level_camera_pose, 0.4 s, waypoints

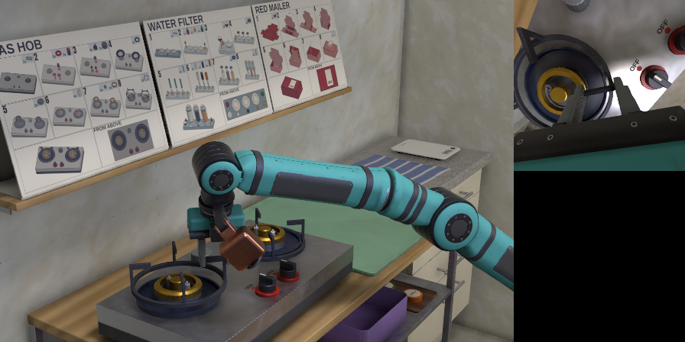R -88 669 1437, -4 97 24, 98 -1 20, 44. Camera 831, 0 31 95, 100 0 0
R478667609496597524598499520044

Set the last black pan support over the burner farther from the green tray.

R477669607495597524598501519034
